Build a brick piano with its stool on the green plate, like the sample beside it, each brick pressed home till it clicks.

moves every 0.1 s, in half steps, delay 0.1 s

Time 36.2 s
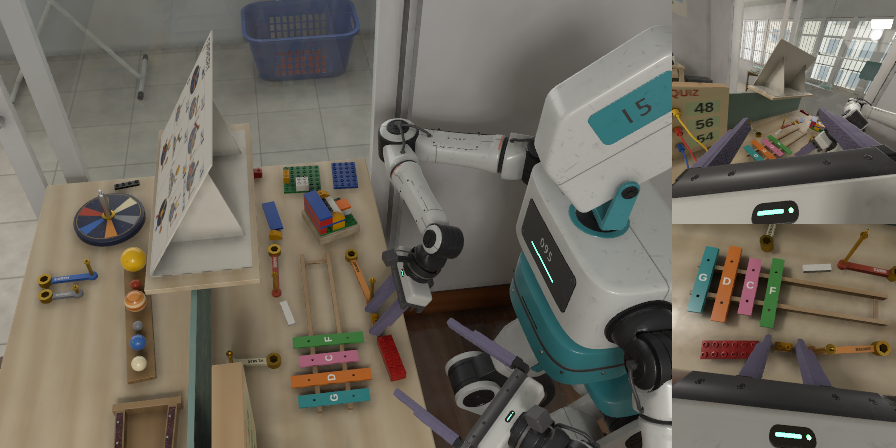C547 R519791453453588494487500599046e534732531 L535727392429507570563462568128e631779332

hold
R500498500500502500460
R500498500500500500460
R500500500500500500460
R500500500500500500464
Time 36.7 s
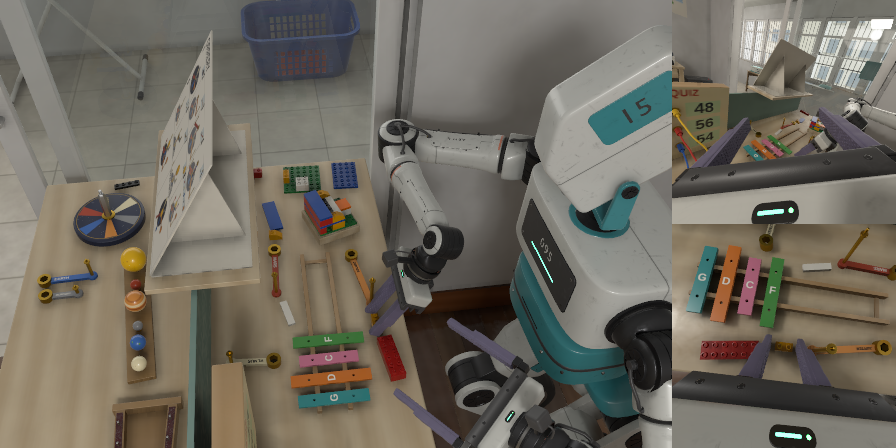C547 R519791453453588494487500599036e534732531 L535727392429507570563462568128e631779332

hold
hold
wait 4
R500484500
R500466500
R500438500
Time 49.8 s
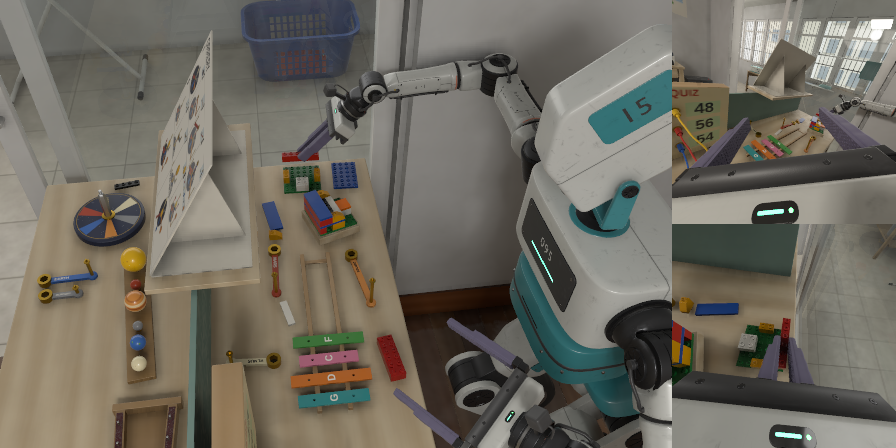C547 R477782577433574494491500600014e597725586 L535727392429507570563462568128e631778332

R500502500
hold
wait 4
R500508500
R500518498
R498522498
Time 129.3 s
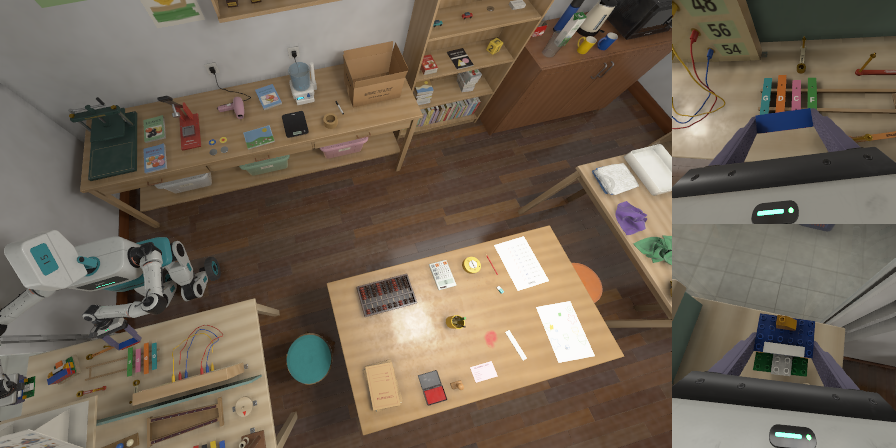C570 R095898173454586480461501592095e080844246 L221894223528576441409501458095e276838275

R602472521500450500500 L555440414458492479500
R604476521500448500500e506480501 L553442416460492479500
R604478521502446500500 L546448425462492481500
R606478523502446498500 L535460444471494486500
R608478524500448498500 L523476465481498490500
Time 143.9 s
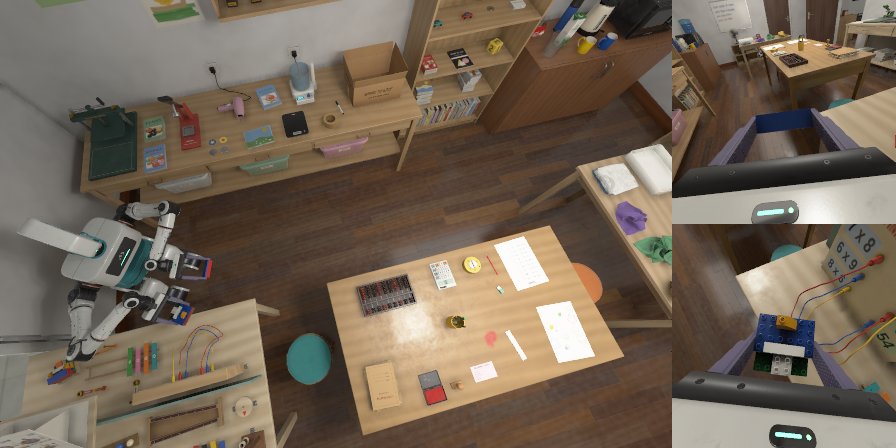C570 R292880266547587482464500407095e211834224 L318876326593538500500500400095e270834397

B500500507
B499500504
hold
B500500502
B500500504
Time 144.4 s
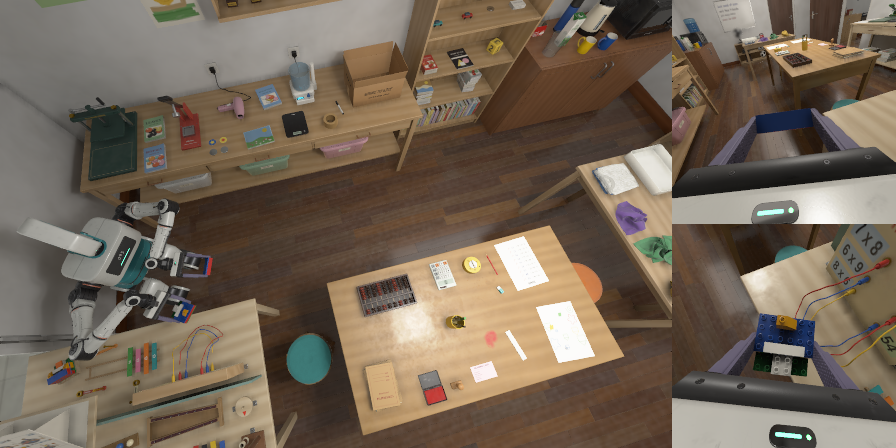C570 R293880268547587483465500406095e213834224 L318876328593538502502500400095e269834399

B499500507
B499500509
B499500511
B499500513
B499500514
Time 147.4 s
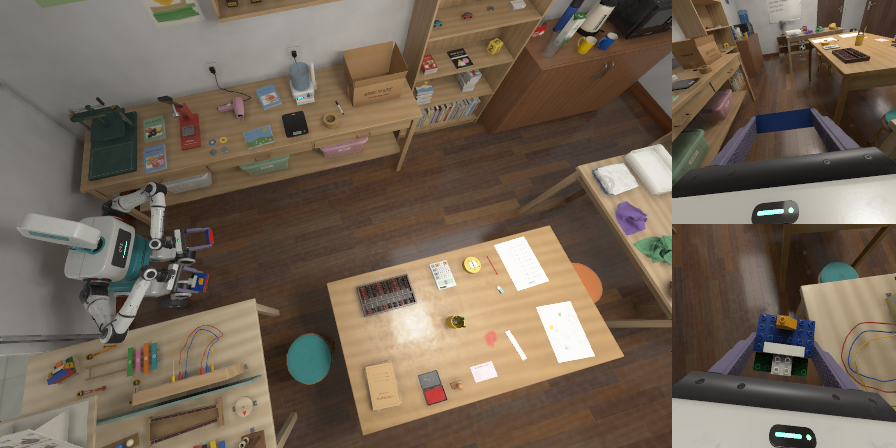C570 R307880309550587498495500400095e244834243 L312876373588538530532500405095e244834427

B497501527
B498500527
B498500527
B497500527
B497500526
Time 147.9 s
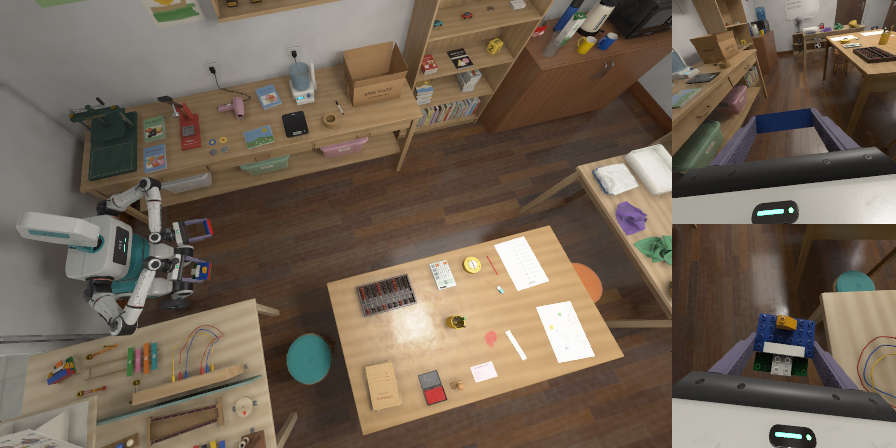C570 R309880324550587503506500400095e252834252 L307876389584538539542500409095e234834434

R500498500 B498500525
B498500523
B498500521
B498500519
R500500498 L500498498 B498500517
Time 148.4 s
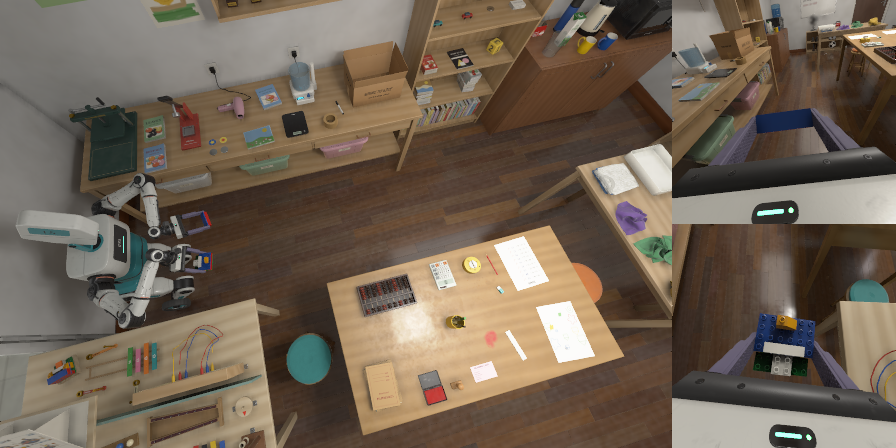C570 R309880336550587507514500401095e259834259 L301876400581538546549500413095e225834440

B499500514
B499500511
B499500509
L500500500 B499500506
hold
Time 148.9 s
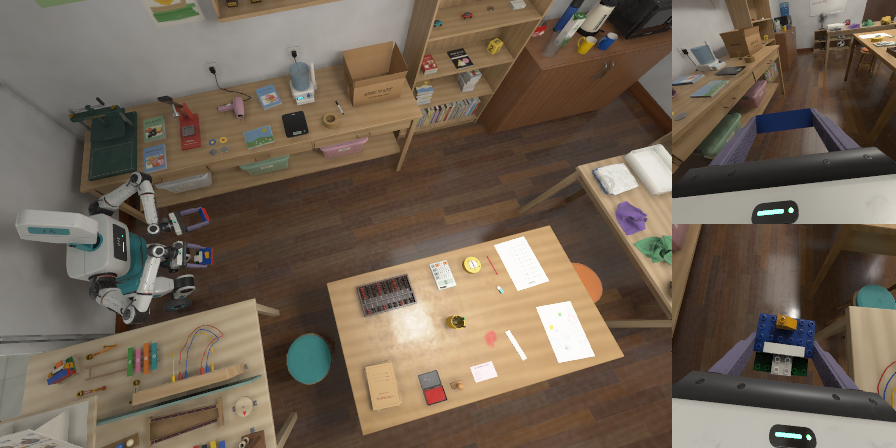C570 R308880342549587509518500402095e262834263 L299876406579538549553500415095e220834442

hold
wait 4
B501500500
B502500500
B504500500
B505500500
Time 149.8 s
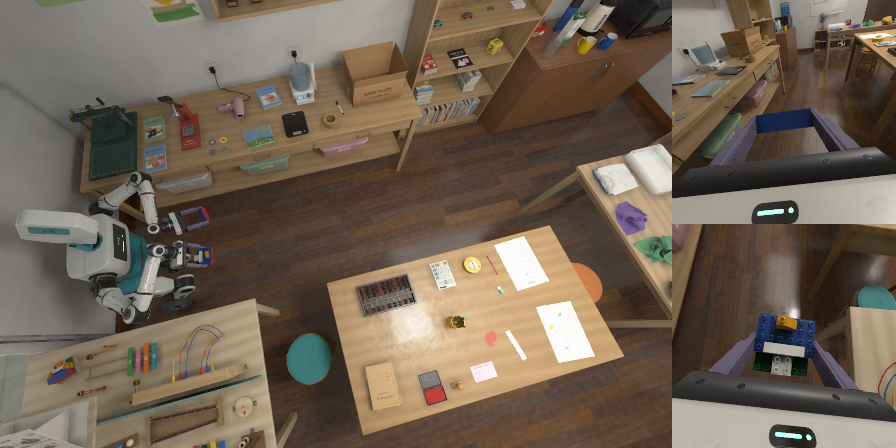C570 R309880342549587509518500402095e262834263 L299876406579538549553500415095e221834442

B506500500
B506500500
B507500500
B508500500
B509500499
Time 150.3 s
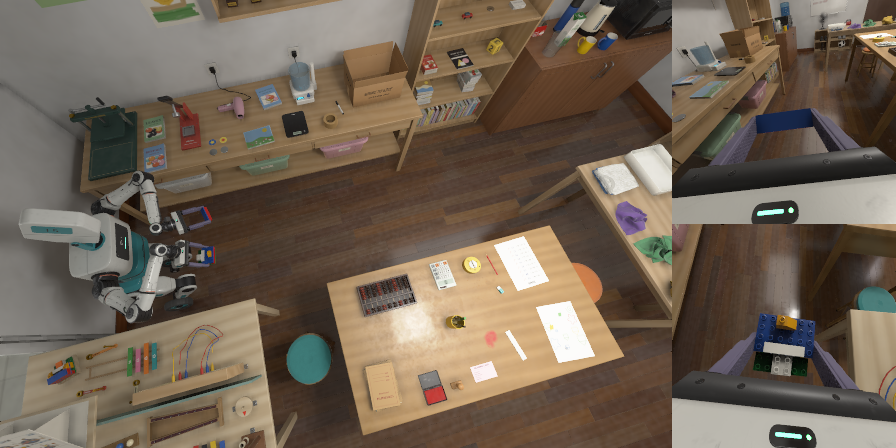C570 R312880343549587509518500402095e266834264 L302876407579538549553500415095e224834443

B510500499
B510500500
B510500500
B510500499
B511500499
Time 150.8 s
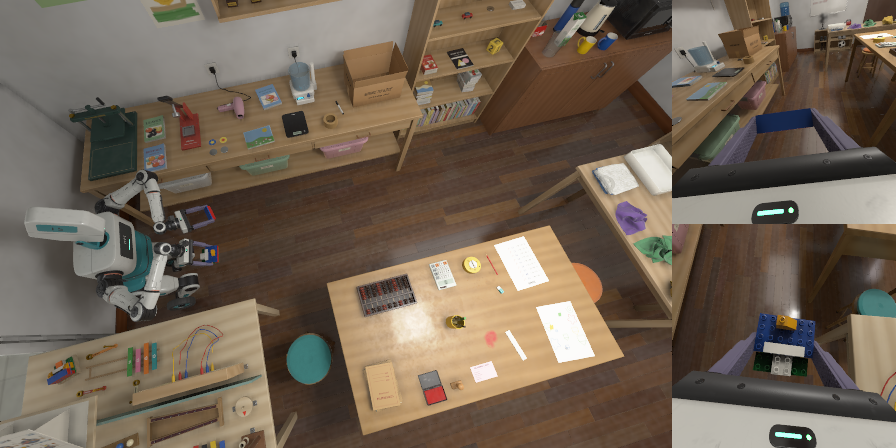C570 R317880345549587509518500402095e271834266 L308876408579538549553500415095e230834445

B511500500
B510500500
B509500499
B509500499
B509500500
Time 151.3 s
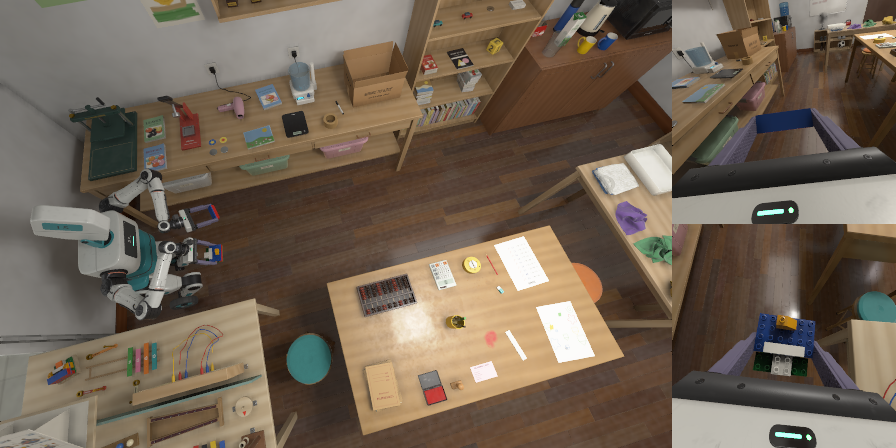C570 R323880346549587509518500402095e276834267 L313876410579538549552500415095e235834446

B508500500
B507500500
B507500500
B506500500
B504500499
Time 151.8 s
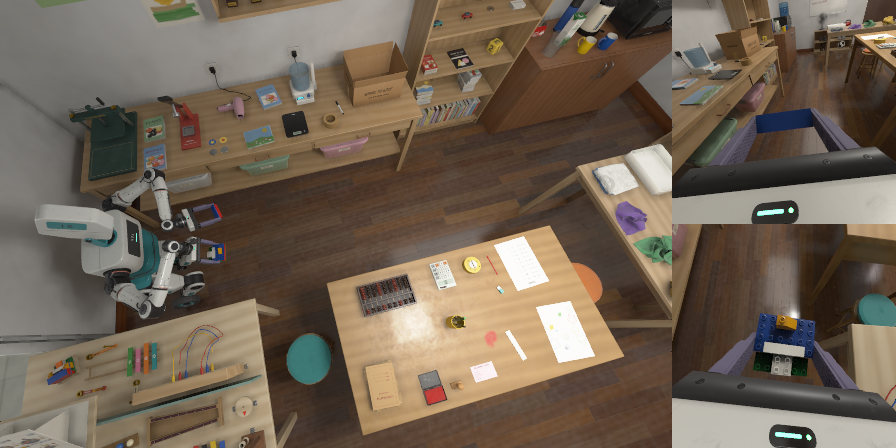C570 R327880347549587509518500402095e280834269 L317876411579538549552500415095e239834448

B503500499
hold
hold
B501500500
B502500500
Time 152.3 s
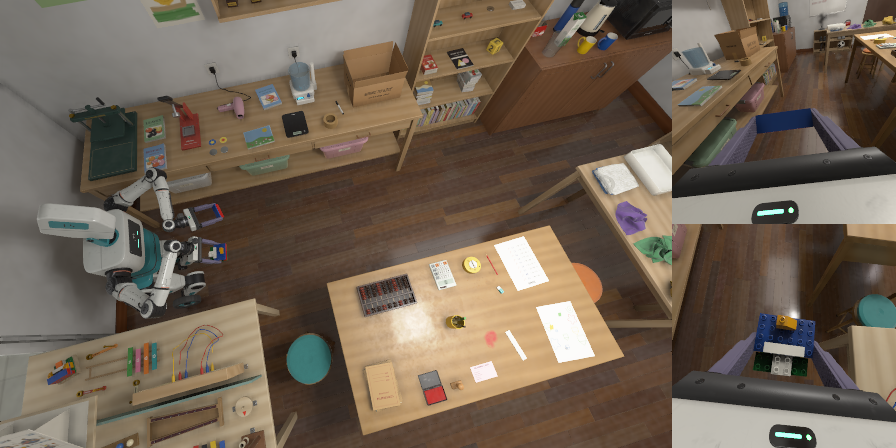C570 R328880347549587509518500402095e281834269 L318876411579538548552500415095e240834448

B503500500
B504500500
B505500500
B506500500
B507500500
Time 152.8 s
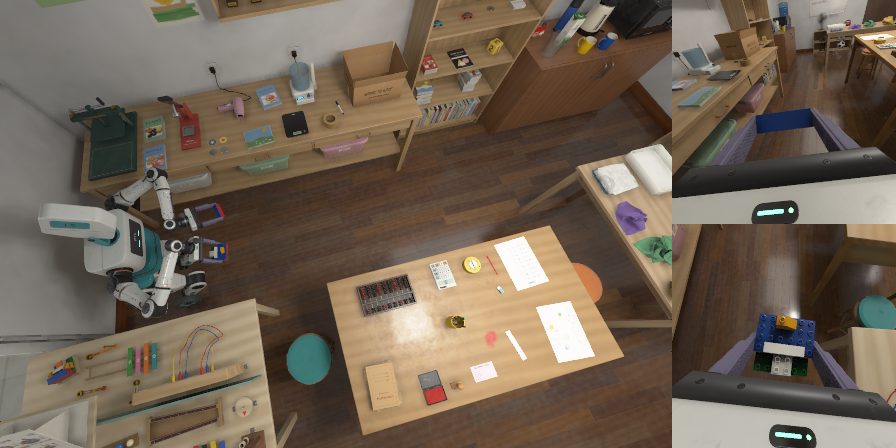C570 R330880348549587509517500402095e283834270 L320876412579538548552500415095e242834449

B507500500
B508500499
B509500499
B510500500
B510500500
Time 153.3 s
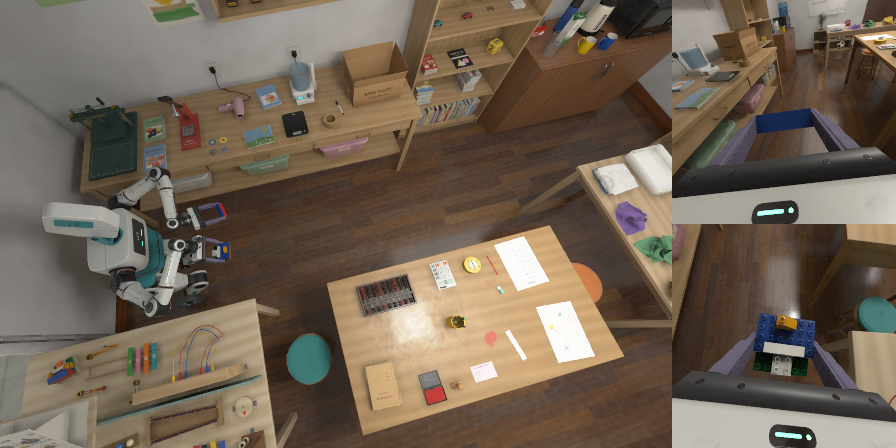C570 R334880349549587509517500402095e287834271 L325876413579538548552500415095e247834450

B510500499
B510500499
B511500500
B511500500
B510500500
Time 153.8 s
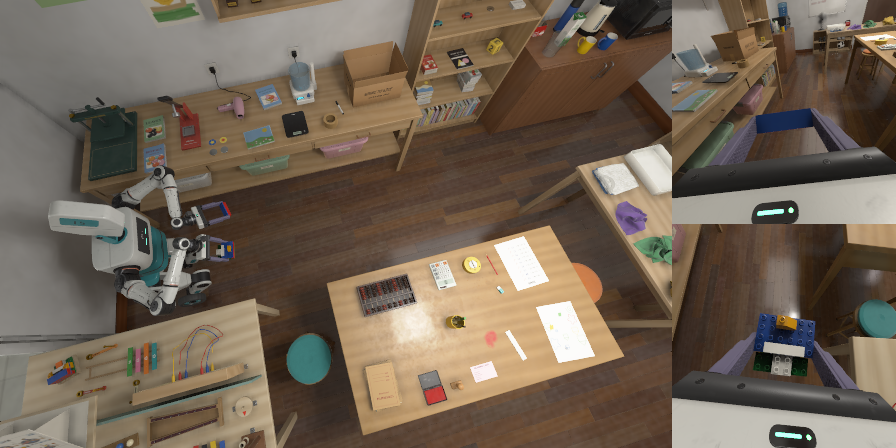C570 R340880351549587509517500401095e293834273 L330876415579538548552500415095e253834452

B509500499
B509500499
B509500500
B508500500
B507500500
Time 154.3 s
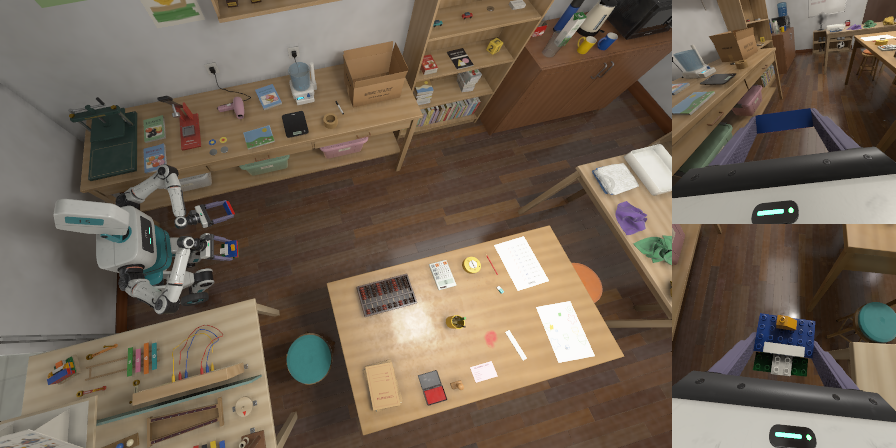C570 R344880352549587509517500401095e297834274 L335876416579538548552500415095e257834453

B506500500
B505500500
B504500499
B503500499
hold
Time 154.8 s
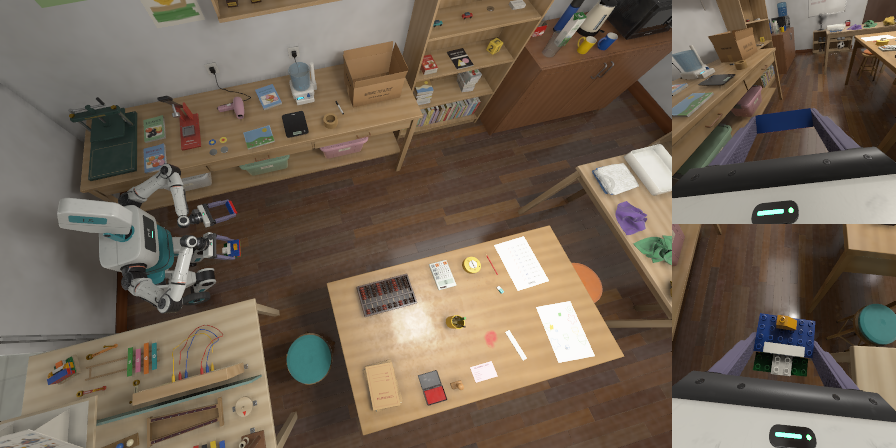C570 R347880353549587508517500401095e299834275 L338876417579538548552500414095e260834454

hold
B501500500
B502500500
B503500500
B504500500
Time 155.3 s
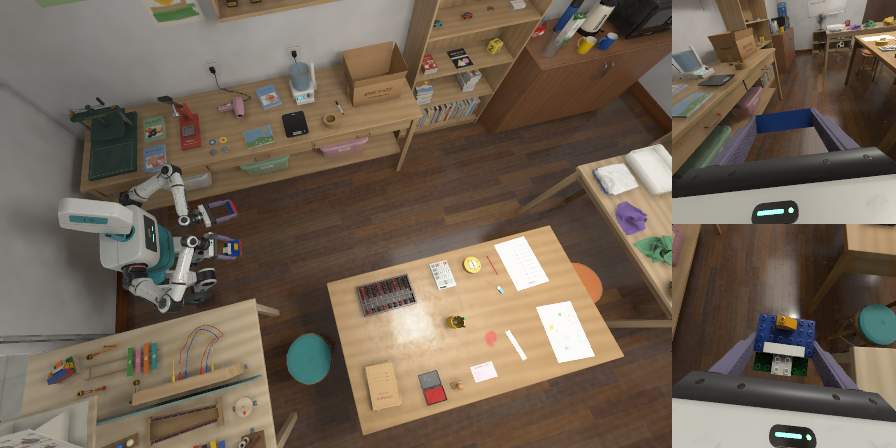C570 R348880353549587508517500401095e300834275 L339876417579538548552500414095e261834454

B505500500
B506500500
B508500500
B508500500
B509500499
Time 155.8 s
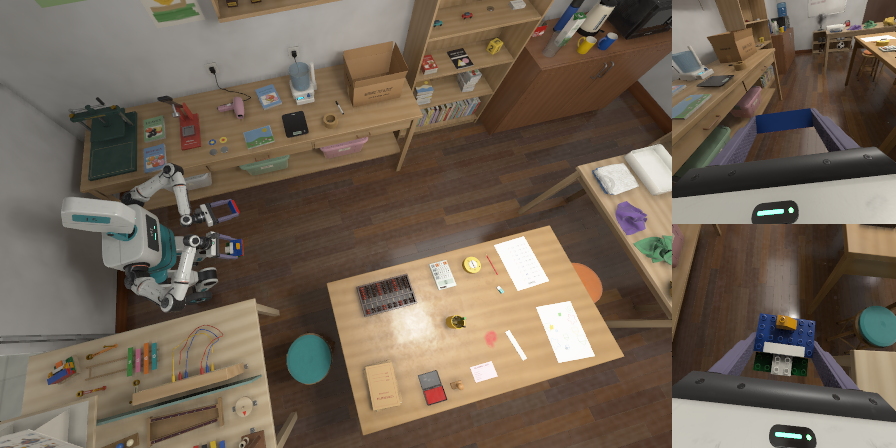C570 R351880354549587508517500401095e304834276 L342876418579538548552500414095e264834455

B509500499
B510500500
B510500500
B510500499
B510500499
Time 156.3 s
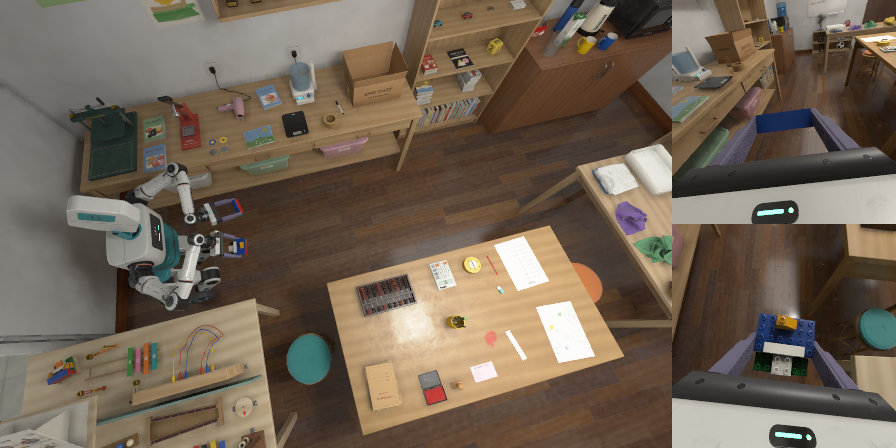C570 R356880355549587508517500401095e308834277 L347876419579538548552500414095e269834456

B511500500
B511500500
B510500499
B509500499
B509500500
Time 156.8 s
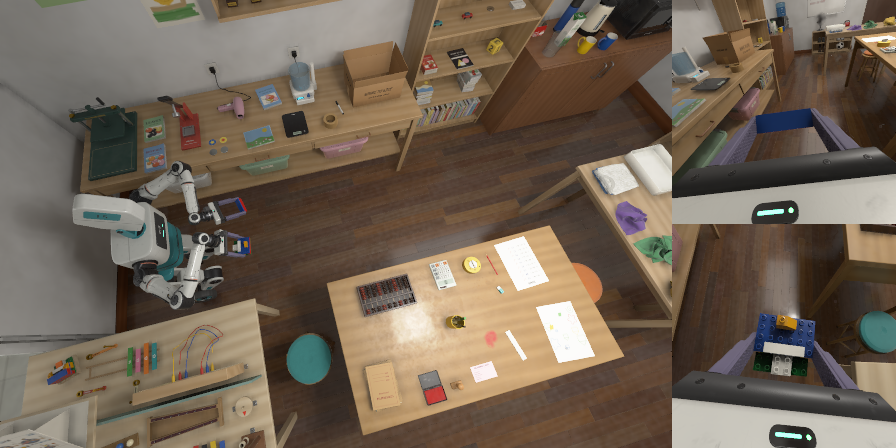C570 R361880357549587508516500401095e313834279 L353876421579538547551500414095e274834458

B508500500
B507500500
B506500500
B506500500
B505500499
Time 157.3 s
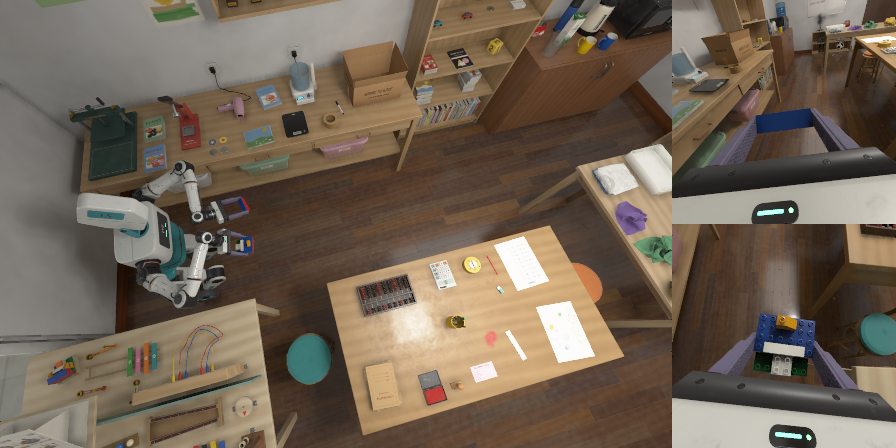C570 R365880358549587508516500401095e317834280 L357876422579538547551500414095e279834459

B503500499
B502500500
hold
hold
B501500500
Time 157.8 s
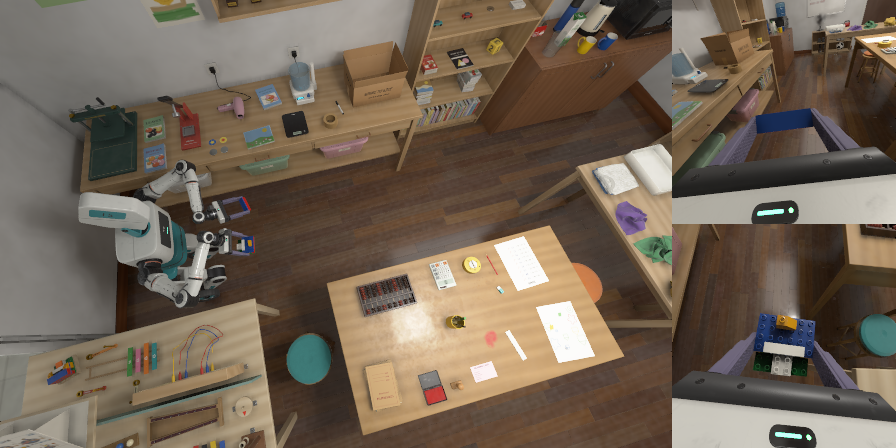C570 R367880358549587508516500401095e318834280 L358876422579538547551500414095e280834460

B503500500
B504500500
B505500500
B506500499
B507500499
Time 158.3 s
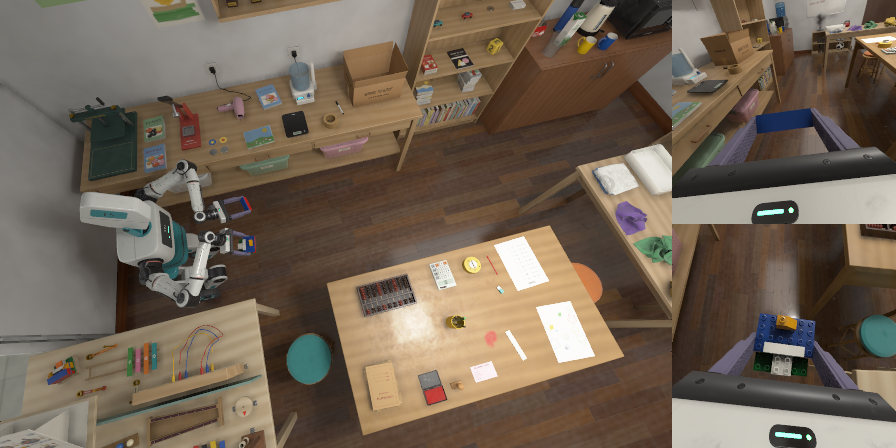C570 R369880359549587508516500401095e320834281 L360876423580538547551500414095e282834460

B507500500
B508500500
B509500500
B510500499
B510500499
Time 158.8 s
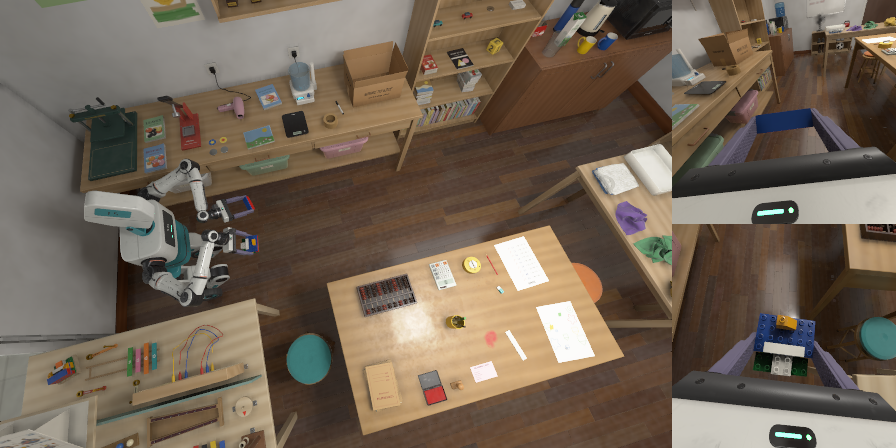C570 R373880360549587508516500401095e325834282 L365876424580538547551500414095e287834462

B510500500
B510500500
B511500499
B511500499
B510500500
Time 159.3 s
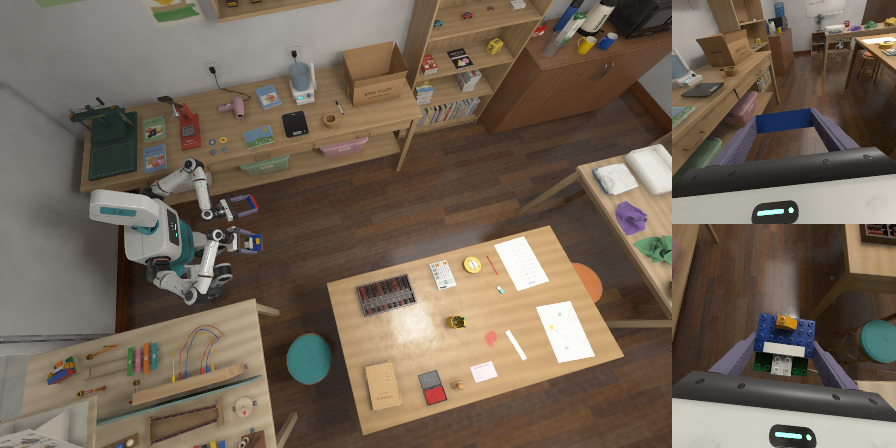C570 R378880361549587508516500401095e329834283 L370876425580538547551500414095e291834463

B509500500
B509500500
B509500499
B508500499
B507500500
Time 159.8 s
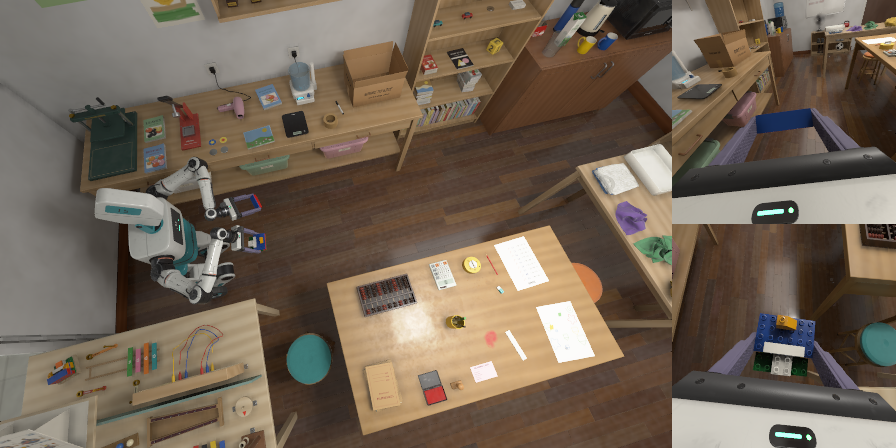C570 R383880363549587508516500401095e335834285 L375876427580538547551500414095e297834465

B506500500
B505500500
B504500500
B503500500
B502500500
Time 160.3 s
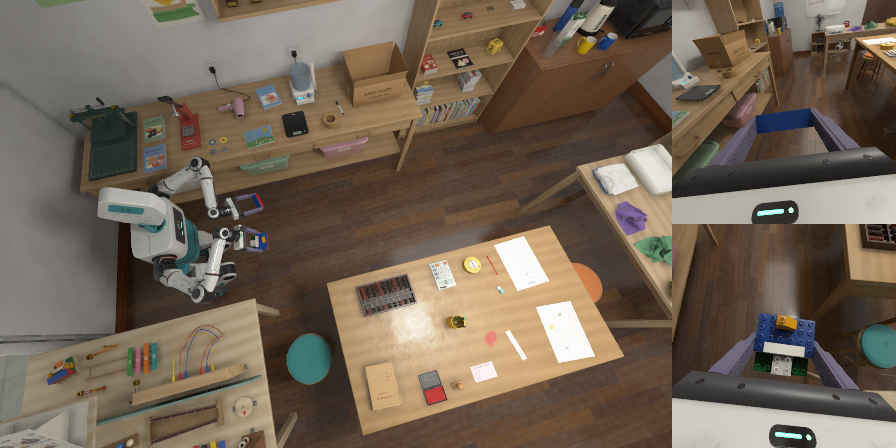C570 R386880364549587508516500401095e337834286 L377876428580538547551500414095e300834465

hold
B501500500
B502500500
B503500500
B504500499
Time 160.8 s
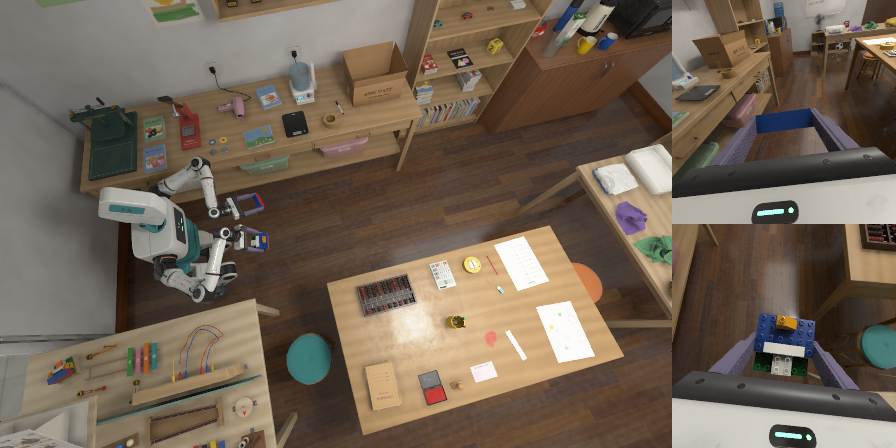C570 R387880364549587508516500401095e338834286 L378876428580538547551500414095e301834466

B505500499
B506500500
B506500500
B507500500
B508500500
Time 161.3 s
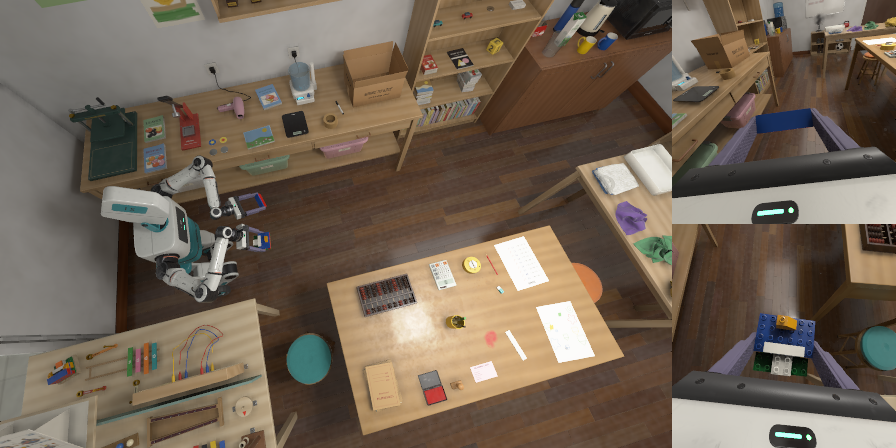C570 R390880364549587508516500401095e341834287 L381876429580538547551500414095e304834467

B509500500
B510500499
B510500499
B510500499
B511500500
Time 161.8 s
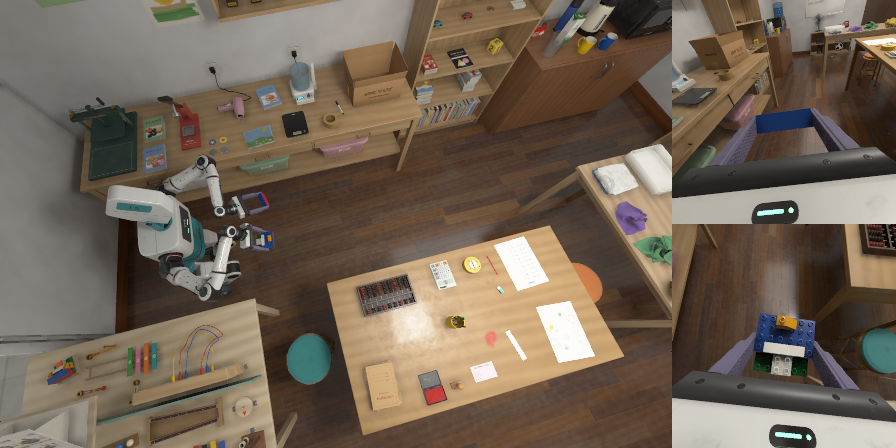C570 R395880366549587508515500401095e346834288 L387876430580538547550500414095e309834468

B511500500
B510500500
B510500499
B510500499
B510500499
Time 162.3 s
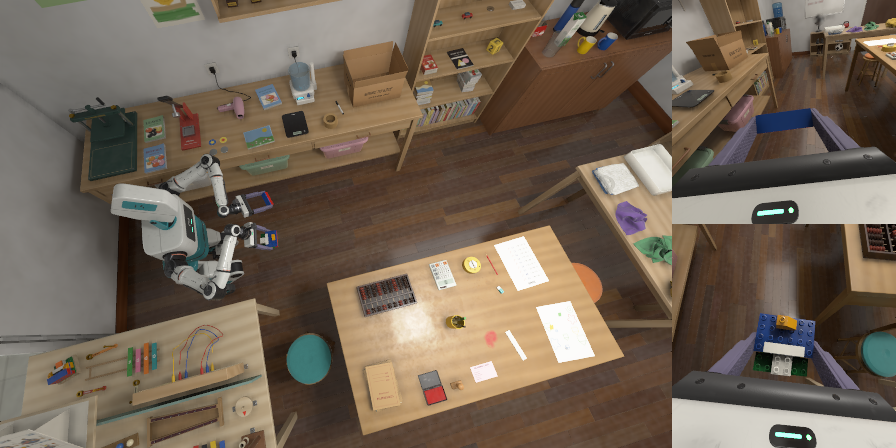C570 R400880367549587508515500401095e351834290 L392876431580538546550500414095e315834470

B509500500
B508500500
B507500500
B507500500
B506500500
